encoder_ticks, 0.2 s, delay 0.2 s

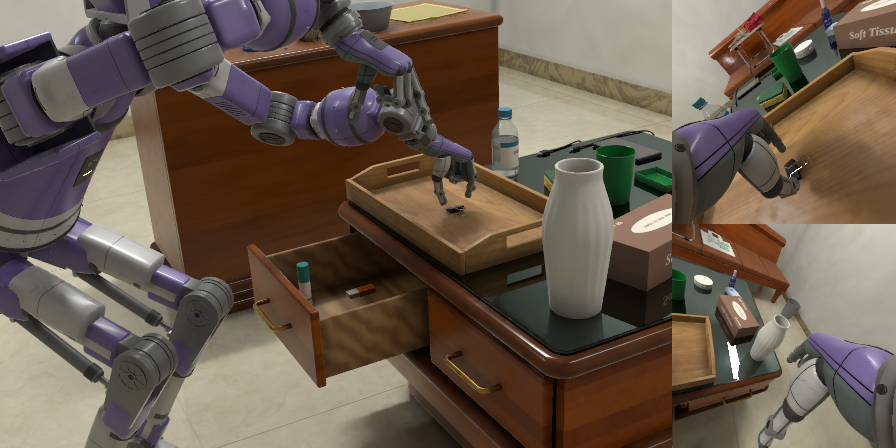R joints 152 15 -91 98 -108 87 -96, 588 52 505, 0 0 -100, 100 0 0, 72, tips 15 -12 123, 16 105 124, 6 44 75, -10 40 66. L joints 60 47 -13 96 17 -81 59, 588 434 228, 2 1 -100, -70 -71 -2, 27, tips 15 -18 124, 15 -76 125, 6 -44 74, -10 -40 66. Torso joints 144. Camera 995 -1164 880, -36 85 -39, 93 35 -8
3777,2217,1008,3160,818,3032,952,72,15,-12,123,16,105,124,6,44,75,-10,40,66,2728,2578,1897,3143,2239,1130,2720,27,15,-18,124,15,-76,125,6,-44,74,-10,-40,66,144

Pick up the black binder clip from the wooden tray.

3777,2217,1008,3160,818,3033,952,72,15,-12,123,16,106,124,6,43,75,-10,40,66,2720,2571,1893,3130,2229,1147,2724,26,15,-18,124,15,-76,125,6,-44,74,-9,-40,66,143
